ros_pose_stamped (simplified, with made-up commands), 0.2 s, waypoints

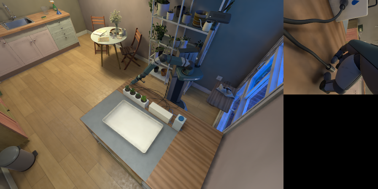R -30 -701 820, -47 -27 -84, 49 -87 0, 16, tips 17 25 107, 17 68 108, 6 44 74. Base. Camera 1271 -690 2159, -63 6 -77, 8 100 2
pose: {position: {x: -0.0300, y: -0.7007, z: 0.8204}, orientation: {x: 0.927, y: 0.246, z: -0.273, w: 0.071}}
gripper: {position: 0.0161}
thumb: {thumb_x: 0.0172, thumb_y: 0.0249, thumb_z: 0.1067}
index: {index_x: 0.0171, index_y: 0.0684, index_z: 0.1077}
middle: {middle_x: 0.0060, middle_y: 0.0436, middle_z: 0.0740}
base: {forward: 0.0000, left: 0.0000, turn_left: 0.000}

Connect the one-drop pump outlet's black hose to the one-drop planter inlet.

pose: {position: {x: -0.0301, y: -0.7008, z: 0.8171}, orientation: {x: 0.927, y: 0.246, z: -0.274, w: 0.072}}
gripper: {position: 0.0158}
thumb: {thumb_x: 0.0171, thumb_y: 0.0251, thumb_z: 0.1067}
index: {index_x: 0.0175, index_y: 0.0685, index_z: 0.1077}
middle: {middle_x: 0.0060, middle_y: 0.0436, middle_z: 0.0742}
